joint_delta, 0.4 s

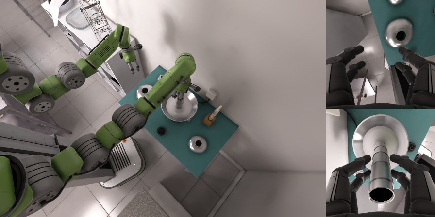R joints -17 50 24 29 133 130 -62, 664 -24 284, 0 0 -100, -85 -53 0, 37, tips 18 -26 147, 18 26 147, -18 27 147, -18 -26 147. L joints 15 -11 90 24 134 129 -151, 513 312 235, 0 0 -100, 0 -100 0, 68, tips 18 43 147, 18 -42 147, -18 -42 147, -18 42 147. Torso joints 832. Base. Camera 424 -336 1065, 14 34 -93, 88 -47 -4

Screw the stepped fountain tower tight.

R500492551435521465108480t500508498i500491498m500491498r500509498 L500500500500500500500501t500500500i500500500m500500500r500500500 B500500500
